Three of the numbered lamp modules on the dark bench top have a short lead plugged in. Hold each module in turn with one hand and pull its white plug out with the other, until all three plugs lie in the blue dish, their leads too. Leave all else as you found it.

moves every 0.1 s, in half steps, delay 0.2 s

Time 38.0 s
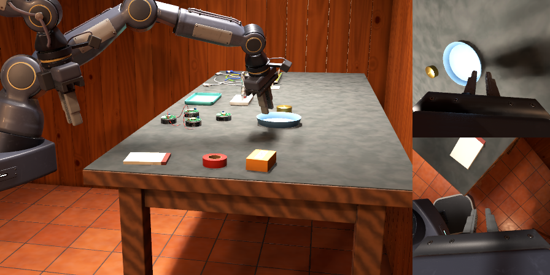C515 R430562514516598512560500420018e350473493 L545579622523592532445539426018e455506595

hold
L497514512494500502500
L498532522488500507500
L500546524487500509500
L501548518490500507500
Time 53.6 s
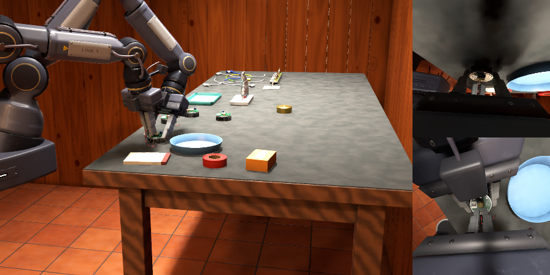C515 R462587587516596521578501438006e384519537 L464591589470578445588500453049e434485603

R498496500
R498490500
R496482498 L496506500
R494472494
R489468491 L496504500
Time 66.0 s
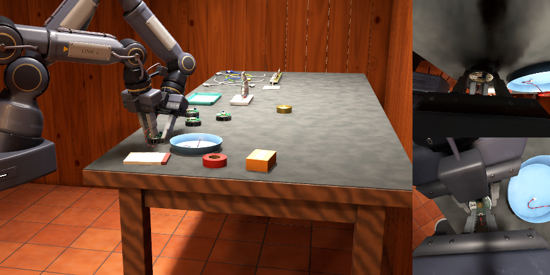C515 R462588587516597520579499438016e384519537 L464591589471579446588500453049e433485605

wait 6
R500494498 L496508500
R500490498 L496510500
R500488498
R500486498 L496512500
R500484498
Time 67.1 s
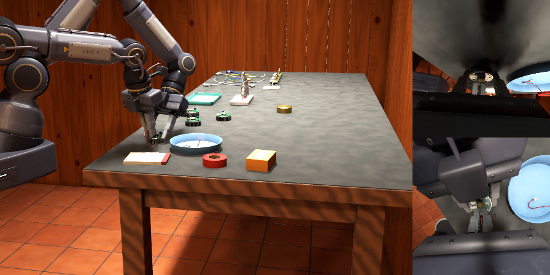C515 R462588587516597520579500438006e384519537 L464591589471579445588500453049e433485605

R500482498
R500484500
R500488500
R498494498
R496492500
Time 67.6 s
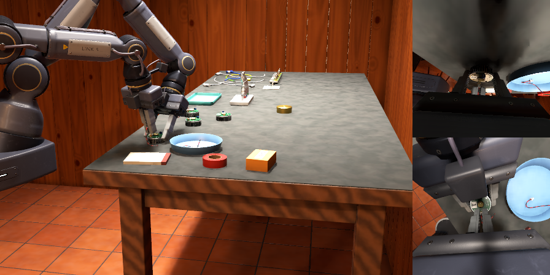C515 R462586587516597520579500438005e384519537 L464592589471579445588500453049e433485605

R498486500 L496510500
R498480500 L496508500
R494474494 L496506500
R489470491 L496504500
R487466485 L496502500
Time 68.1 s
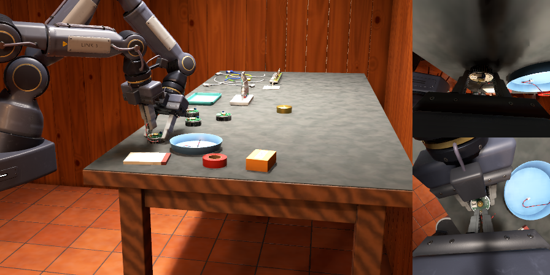C515 R462582586516597520579499438005e384518537 L464592589471579445588500453049e433485605

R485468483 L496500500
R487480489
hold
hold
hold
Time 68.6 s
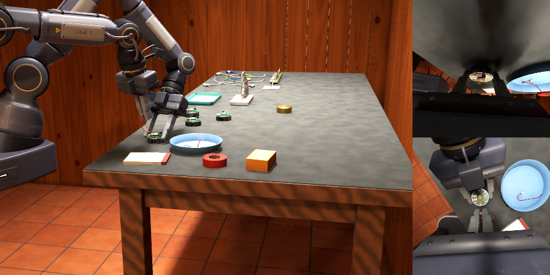C515 R459576583516597520579499438005e381510534 L463591589471579446588500453049e433484605

R510490493506502496500 L499486516500498500500
R525482488511504489500 L500474534500494500500
R545480485517508485500 L502470560500482500500
R561484486523510480500 L504474586500470500500
R571490487525510478500 L505480602500464500500
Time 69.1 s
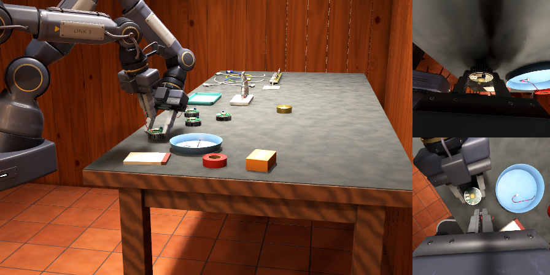C515 R463573582521595525577499436005e381508532 L464588594473579445590500456049e432484606

R573496489524510476500 L505488606500462500500
R574504491524512476500 L505494608500462500500
R570508491525512478500 L505500606500464500500
R562516492519508483500 L505506604500464500500
R548524493513504487500 L505510596500464498500
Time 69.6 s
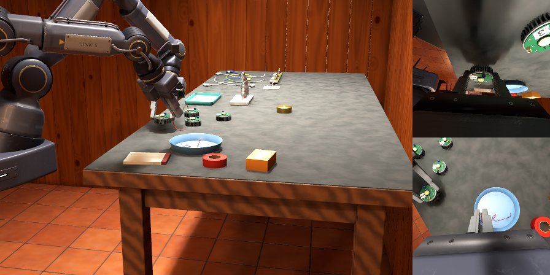C515 R483573579542581541570499429005e386513524 L466585622493579439599500489049e430486613

R528536498 L504514582500470498500
R510544503 L502516564500478500500
R500548506 L503520542502488500500
R498544502 L500520522
R498534498 L499514508
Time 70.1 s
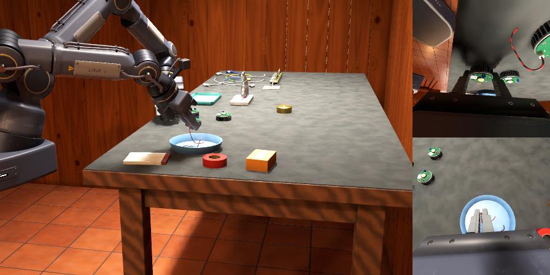C515 R493582578549574546568500427005e391526523 L468589644509579439599500515049e432496623

R498524498500502500512 L498508502500500500521
hold
R496502500500500500500
hold
hold
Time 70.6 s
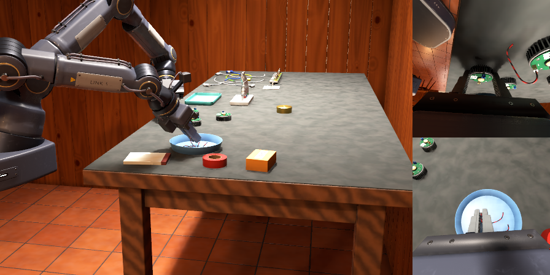C515 R493589578550574545567500426005e392531524 L468592646510579439599500516049e433499626

hold
hold
hold
hold
hold
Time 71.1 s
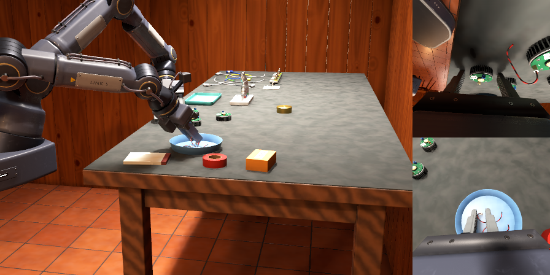C515 R493589578549574545568500426017e392531524 L468592646510579439599500516070e433499625

hold
R494498500
hold
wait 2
R494488494 L499482510
R487476489 L500464522
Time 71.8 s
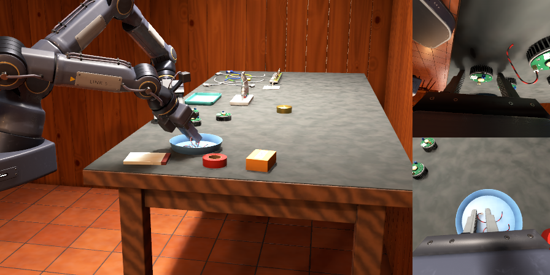C515 R493589578549574545568500426017e391530524 L468592646510579439599500516070e433499625

R479460481 L504456532504510500500
R471450480 L510460533508520497500
R455448481500494500500 L516466533512528497500
R435458486500486500500 L518472533514530497500
R419468492502484498500 L522478533514532497500
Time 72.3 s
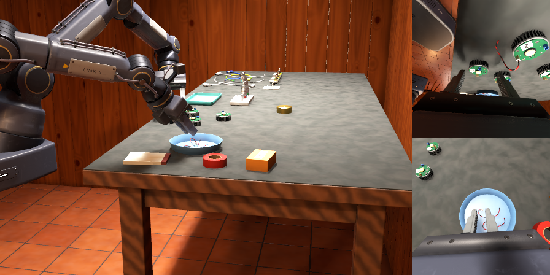C515 R489582575550574545567500426017e389519519 L470584652506581441600499509070e432499626

R414482500502484500500 L522482533514532497500
R420490504500486500500 L526486532514532497500
R436494502500488500500 L526490532514530499500
R454496503500492500500 L526496532514530499500
R468498502 L526498532512528497500
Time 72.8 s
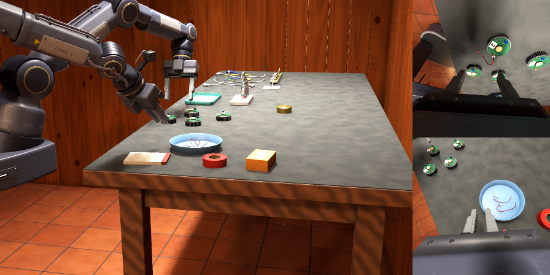C515 R469575574544573552576500435017e381501506 L476578661492588452598497479070e437506628

R482500501 L522500525510524497500
L517504519508520497500
L515508515506512498500
L509510511504506500500
R498498500 L502506506
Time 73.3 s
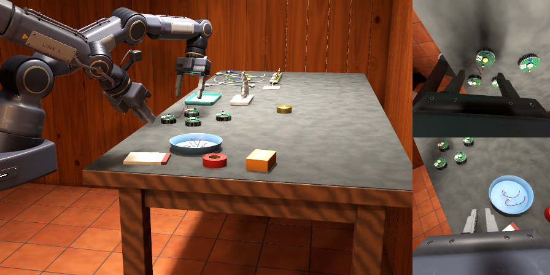C515 R462574574543573553578500438017e379497503 L483578669483592465590499456070e441518630

hold
hold
hold
hold
hold
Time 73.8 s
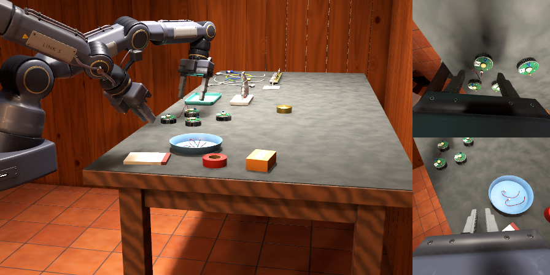C515 R462574574542573553578500438017e379497503 L485580670482593467588500453070e442523632

hold
hold
hold
L498516496
L500532494
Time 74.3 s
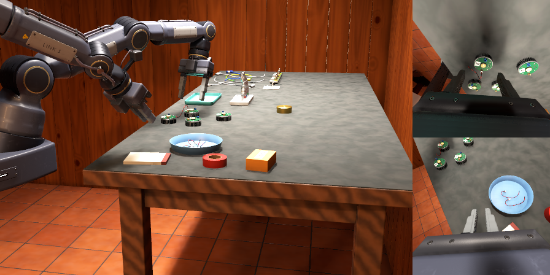C515 R462574574542573553578500438017e379497503 L485580670482593467588500453070e442523632

L497542490
L495544488
L495534490
L495524492500500498500
hold
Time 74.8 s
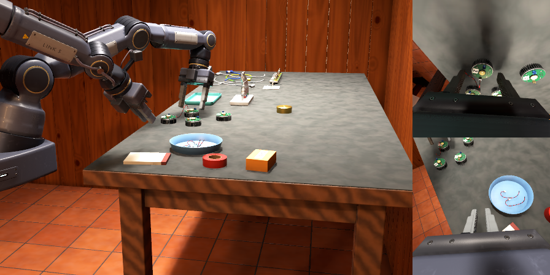C515 R462574574542573553578500438017e379497503 L485588669482593467588500453070e443522630

hold
hold
L498498500500500500460
L496500498500500500460
L496500498500500500460
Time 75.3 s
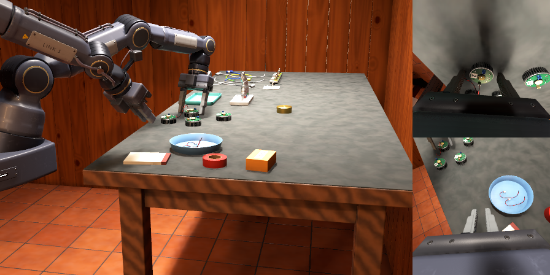C515 R462574574542573553578500438017e379497503 L485592668483593467588499453070e444522630

hold
hold
L498498500500500500460
L498498500500500500490
L496498498500500500490
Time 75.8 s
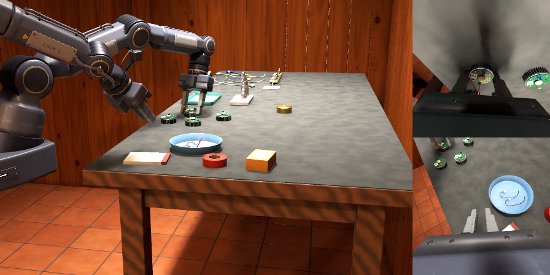C515 R462574574542573553578500438017e379497503 L485592668483593467588500453049e444522630

L496498498500500500490
hold
hold
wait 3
L496478494
L493460482
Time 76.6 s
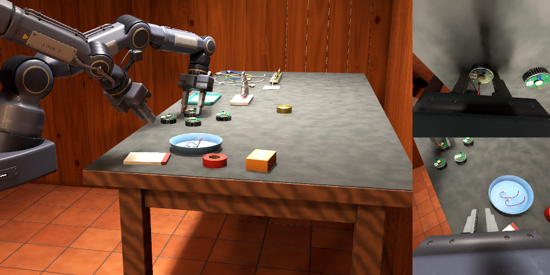C515 R462574574542573553578500438017e379497503 L485592668482593467588500453049e444522630

L487444457
L479442433500502500500
L474450414
L471462404500502500500
L469472402
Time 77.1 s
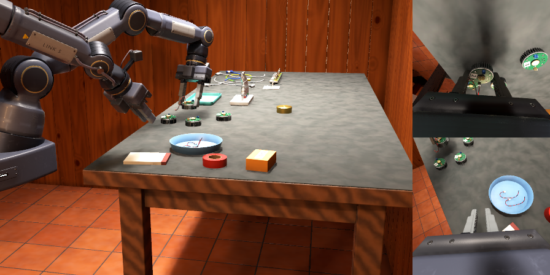C515 R462574574542573553578500438017e379497503 L483582659483593467588500453049e442507623

L469480400
L469488396
L471492396498502500500
L471498398
L471504400500502500500
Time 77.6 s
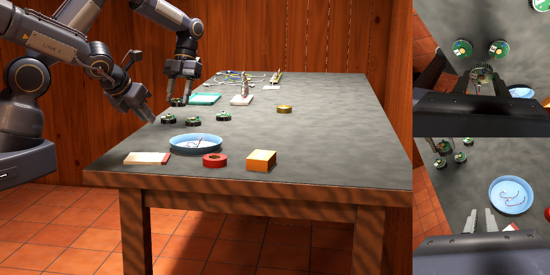C515 R462574574542573553578500438017e379497503 L475576633483593467588500452049e432484607

L471510400
L471516400500502500500
L471526406
L474534416
L479540435
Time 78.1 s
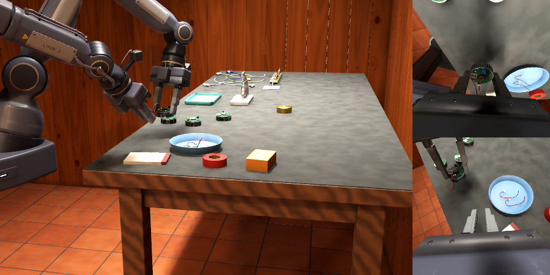C515 R462574574542573553578500438017e379497503 L468578605482593468587500451049e422475599

R496498502 L485542455
R491500519 L492536476
R485504537 L495528488
R485512547 L496516496e513510509
R489516547 L498510500
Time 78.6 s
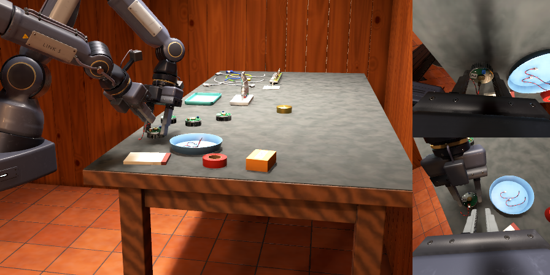C515 R462574576542573553578500438017e379497505 L463589590482593468587500450049e424475597

R495516536 L498506500
R502514524 L498504500500502500500
hold
L498506500
R498498500
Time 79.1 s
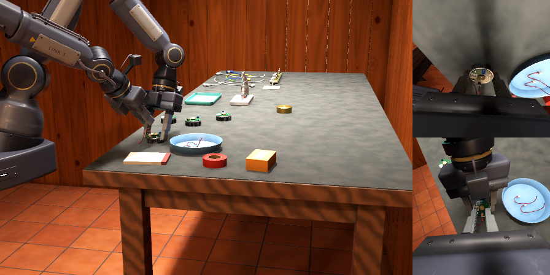C515 R460579586542573553578500438017e380499513 L463592589481593467587500450049e426476599

hold
hold
hold
R500498500
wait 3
R502512504500498500500
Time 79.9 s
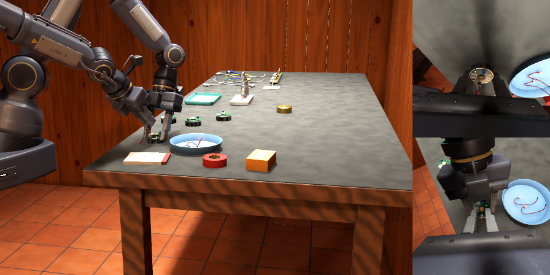C515 R461579586542573553578500438017e381500513 L463592589481593467586500450049e426476599

R504526506
R502530504
R498526502
R498522500
R498516500
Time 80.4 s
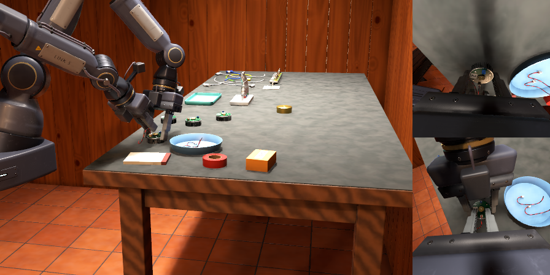C515 R462584587542573554579500439017e383503514 L463592589481593467586500450049e426476599

R498508500
hold
hold
R498498498500500500483
hold
hold
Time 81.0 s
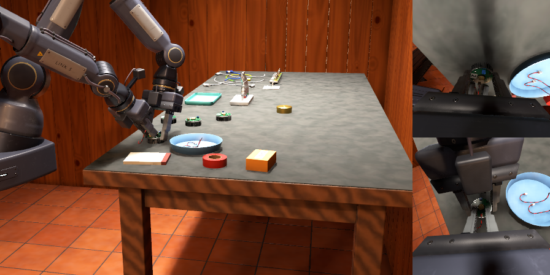C515 R462587588542573554579500439017e384505514 L463592589481593467586500450049e426476599

hold
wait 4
R498494500
R498490500 L498508500
R498488500 L498510500
R498486500
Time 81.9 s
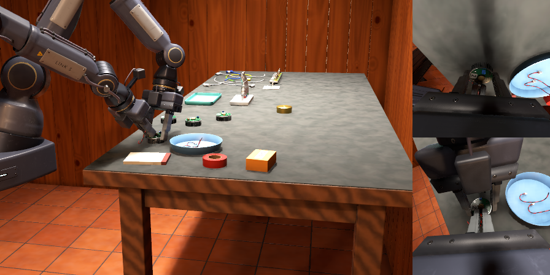C515 R462587587542573554579500439006e384505514 L463592589481593467586500450049e426476599

R498484500 L498512500
R500482500
R500482502
R498490500
R498492500
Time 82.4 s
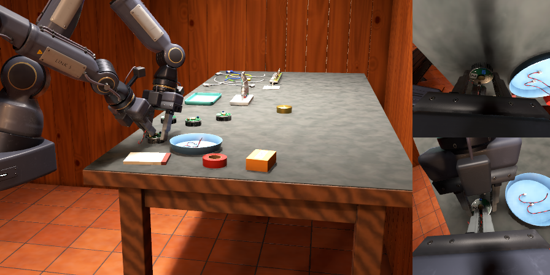C515 R462586587542573554579500439005e383504514 L463592589481593467586500450049e426477599

R498488498
R498482498 L498510500
R498478498 L498508500
R494478496 L498506500
R491470493 L498504500
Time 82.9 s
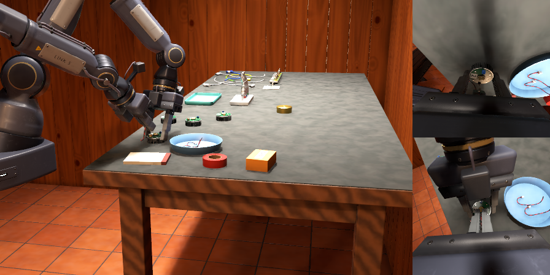C515 R462583587542573554579500439004e382503514 L463592589481593467586500450049e426477599

R487468485 L498502498
R487470483 L498500498
R489482489
R494492496 L496500500
hold
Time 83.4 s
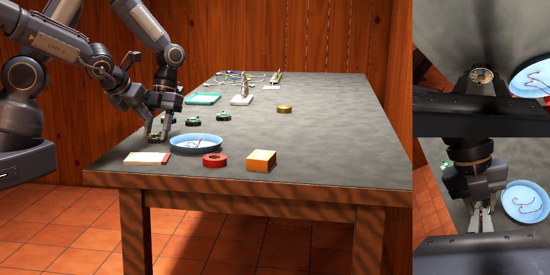C515 R460576585542573554579500439005e379497511 L463592589481593468586500450049e426476598

hold
R520488493502504498500 L499486512
R545480485504508498500 L504472526
R575480481506510496500 L512468551
R593488482506514494500 L517472573500498500500
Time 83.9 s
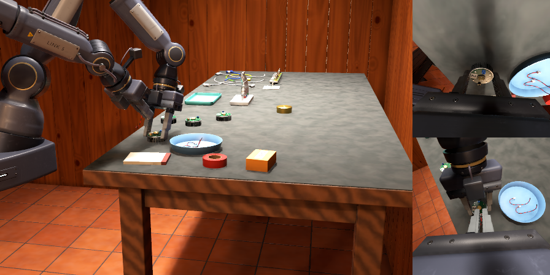C515 R463573583543572554578500437005e379497511 L464590591481593468586500450049e425476599

R605500485506516494500 L522478589
R605510487506516494500 L523482595
R591520488504512494500 L523486597
R570526491504508496500 L523490597500498500500
R538536497 L523494595
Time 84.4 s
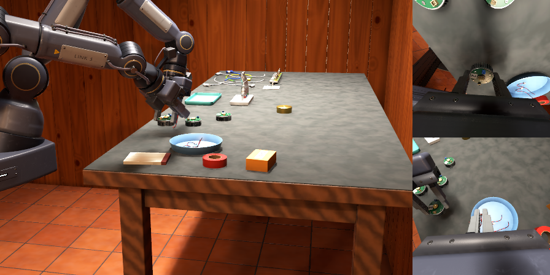C515 R489573579552568551570500428005e387512515 L469584612482593467587500450049e427478602

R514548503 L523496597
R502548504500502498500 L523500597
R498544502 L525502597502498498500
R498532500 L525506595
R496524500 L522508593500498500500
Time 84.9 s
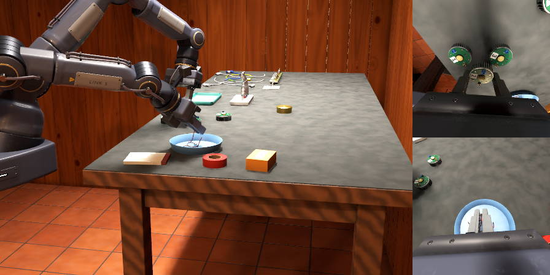C515 R496584578555567550567500426005e392530521 L477583638482593467587500451049e435489610

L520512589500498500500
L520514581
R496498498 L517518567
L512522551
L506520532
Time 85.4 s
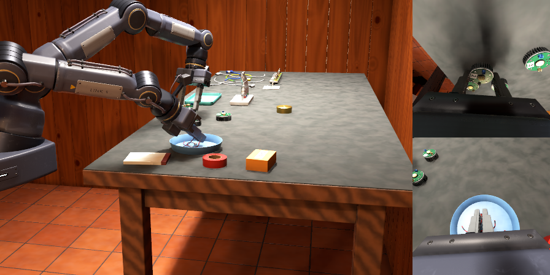C515 R496589579555567550567500426005e392533521 L483587662482593467588500453049e442509624

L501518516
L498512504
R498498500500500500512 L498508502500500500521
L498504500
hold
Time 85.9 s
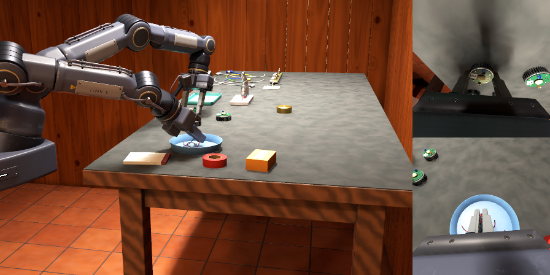C515 R496589578555567550567500426005e392533521 L485592668482593467588500453049e443521630

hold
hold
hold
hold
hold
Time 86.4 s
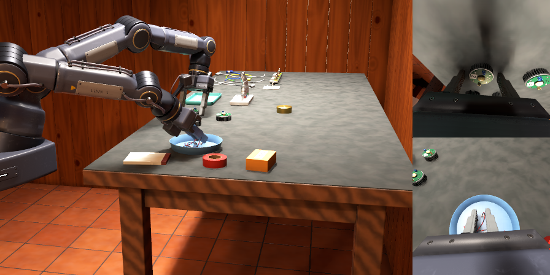C515 R497589579555567550567500426017e392534521 L485592668482593467588500453070e444523630

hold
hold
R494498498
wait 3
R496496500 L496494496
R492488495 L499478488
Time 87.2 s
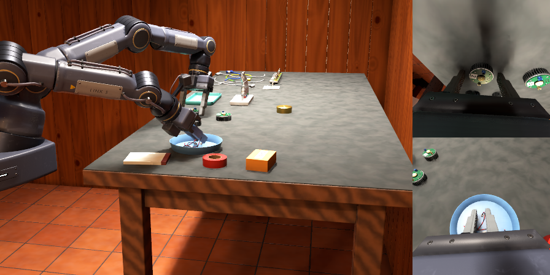C515 R496589578555567550567500426017e392533521 L485592668482593467588500453070e444522630

R485476489 L502460474502502498500
R477462482 L502452446504510498500
R468452474500500500540 L503456422508522495500
R457452459494500506540 L502464410510530493500
R444456446489502513540 L499470406512534493500
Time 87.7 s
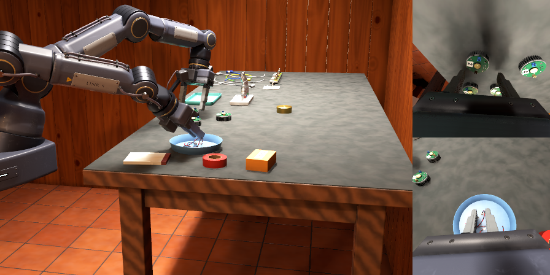C515 R494585576555567550567500426017e391525517 L486585662482593469587500450070e443512624

R434462438485504517540e461412481 L498476408512536493500
R427468431485504519540e457416481 L500480408512536493460
R425472431485502519538e456428479 L500482410512536493460
R425476427483504519500e454436477 L499484406512536493460
R423476425483504519500e454440477 L499486404512536493500
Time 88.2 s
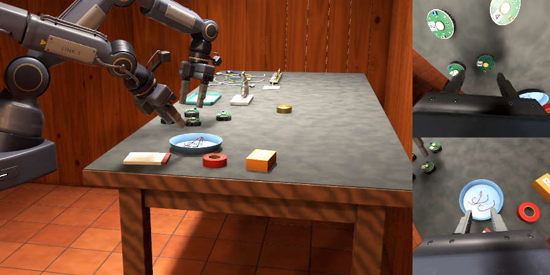C515 R479574562548577543566501425047e382502509 L486578637481597484567501426070e438489606

R421478425483504519500e454446479 L499488406512536493500
R421478425483502519500e453452481 L499488404512538493460
R423480425483502519500e455458483 L497490404512536493500
R423480425485504519500e455460485 L497490404512536493500
R421480425485504519500 L499492404512536493500
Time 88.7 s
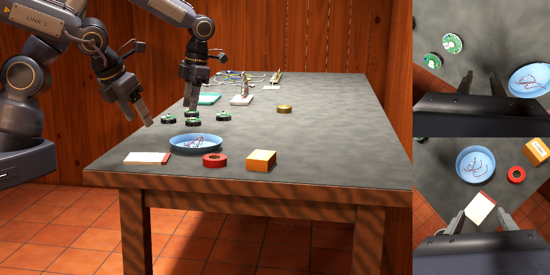C515 R459568542536589529563500422071e369486502 L487575612485599501538507408030e429478596

R423482429483502519500 L499496406512536493500
R427484431485502519500 L497496404512536493500
R438486440489502515500 L498498406512536493500
R449488451493502509500 L498500406512536493500
R463492464 L498502408512536493500
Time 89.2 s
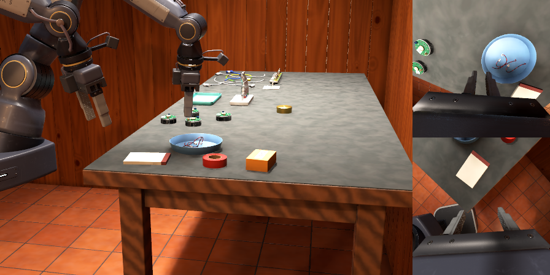C515 R439563523521597516561500420071e356476497 L487574586494598516506517402018e425474589

R474494478 L498504412512534493500e518508475
R485496489 L498510420508526495500
L497512434506518498500
L499514452502510498500
L498516470
